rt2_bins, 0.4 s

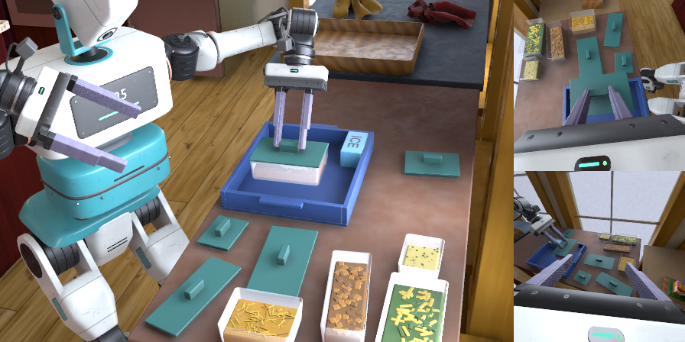R 373 -126 328, 55 65 -53, 66 -72 -21, 128. L 398 249 157, 26 -48 -84, -88 -47 0, 43. Base. Camera 1224 -616 839, -62 58 -53, 71 71 -6

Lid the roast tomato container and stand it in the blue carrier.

0 128 128 128 128 128 128 0 91 114 113 128 128 127 188 128 128 128
